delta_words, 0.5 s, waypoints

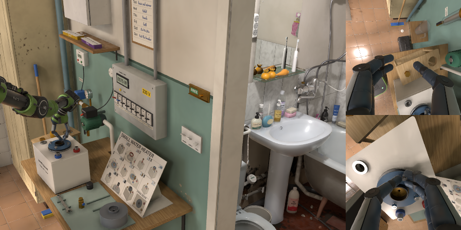R -609 969 1906, 1 100 1, 96 -1 27, 4, tips 0 -12 146, 12 10 147, -12 9 147. L -867 886 2090, 11 94 33, 91 -22 35, 42, tips 0 30 146, 12 -28 146, -12 -29 147. Base. Camera 1207, 0 40 92, 100 -1 0

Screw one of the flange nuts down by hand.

R left 1 down 1 cw 27 close 4t500514493i500489494m500490495 L right 0 open 1t500500499i500500500m500500500 B500500500
